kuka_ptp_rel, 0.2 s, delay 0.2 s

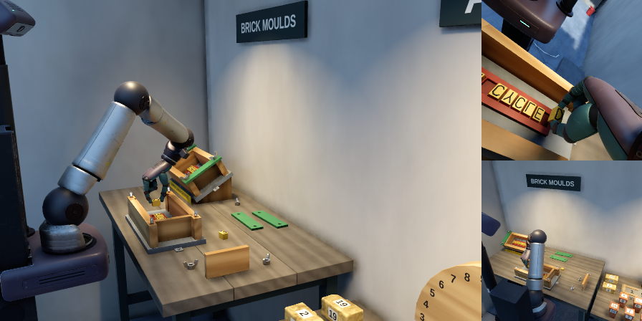R joints -16 39 24 83 10 90 -140, 385 264 90, -1 0 -100, -100 7 1, 13, tips 15 27 124, 15 65 125, 7 45 63, -10 43 56, -22 41 51. Torso joints 614. Base. Camera -68 -1269 575, 45 87 -22, 89 -46 -2

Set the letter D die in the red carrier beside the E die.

GRIP(0.0)
